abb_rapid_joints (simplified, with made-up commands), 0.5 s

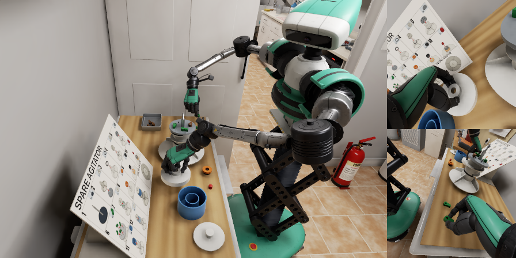R joints 85 68 -103 95 127 -57 -63, 416 -250 60, -20 6 -98, 27 96 0, 0, tips 15 36 124, 16 58 125, 7 44 66, -10 41 59, -22 40 54. L joints 98 55 -114 106 49 -51 70, 540 215 87, 1 1 -100, -100 0 -1, 30, tips 15 -22 125, 24 -68 125, 6 -67 125, -10 -43 56, -22 -42 51. Torso joints 322. Base. Camera 570 923 751, -10 -83 -56, -99 8 6
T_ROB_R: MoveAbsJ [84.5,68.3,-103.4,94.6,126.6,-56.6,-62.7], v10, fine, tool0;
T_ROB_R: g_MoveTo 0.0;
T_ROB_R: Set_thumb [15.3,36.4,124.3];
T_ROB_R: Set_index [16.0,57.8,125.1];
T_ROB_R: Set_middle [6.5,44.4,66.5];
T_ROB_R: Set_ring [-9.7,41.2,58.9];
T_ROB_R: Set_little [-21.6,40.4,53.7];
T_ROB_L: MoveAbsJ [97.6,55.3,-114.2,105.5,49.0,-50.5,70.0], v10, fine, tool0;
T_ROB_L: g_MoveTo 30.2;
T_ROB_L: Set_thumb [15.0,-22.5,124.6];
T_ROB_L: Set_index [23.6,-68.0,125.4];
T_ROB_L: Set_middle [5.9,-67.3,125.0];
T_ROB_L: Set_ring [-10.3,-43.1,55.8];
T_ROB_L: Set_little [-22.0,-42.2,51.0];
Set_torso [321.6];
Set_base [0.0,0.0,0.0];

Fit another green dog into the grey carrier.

T_ROB_R: MoveAbsJ [91.3,62.2,-99.9,97.7,124.2,-59.5,-48.6], v200, fine, tool0;
T_ROB_R: g_MoveTo 0.4;
T_ROB_R: Set_thumb [16.3,43.9,122.3];
T_ROB_R: Set_index [16.9,51.4,123.2];
T_ROB_R: Set_middle [6.5,44.3,65.6];
T_ROB_R: Set_ring [-9.7,41.7,58.3];
T_ROB_R: Set_little [-21.6,40.9,52.6];
T_ROB_L: MoveAbsJ [97.6,55.3,-114.1,105.6,49.0,-50.6,70.0], v10, fine, tool0;
T_ROB_L: g_MoveTo 15.6;
T_ROB_L: Set_thumb [16.1,-40.5,120.6];
T_ROB_L: Set_index [22.4,-56.3,121.7];
T_ROB_L: Set_middle [5.8,-61.9,123.3];
T_ROB_L: Set_ring [-10.5,-43.4,55.4];
T_ROB_L: Set_little [-21.3,-41.4,50.7];
